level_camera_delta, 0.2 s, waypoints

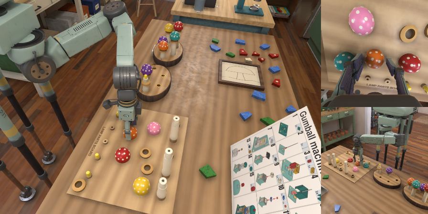R -89 644 514, -1 100 0, -4 0 -100, 63. Base. Camera 689, 3 71 70, 100 -5 0

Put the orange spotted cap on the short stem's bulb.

R500515500500500500499 B500500500
